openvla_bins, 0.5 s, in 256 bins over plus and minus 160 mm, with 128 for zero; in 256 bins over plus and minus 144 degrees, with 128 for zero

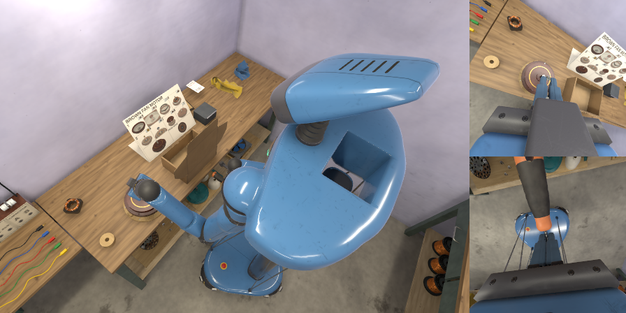R -24 168 1472, -11 55 83, 58 -64 51, 5. L -422 118 1082, -55 0 83, 44 -85 29, 8. Base. Camera 1380, 11 -55 -83

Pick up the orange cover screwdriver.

128 128 128 128 128 128 0 128 128 128 128 128 128 0 122 150 128
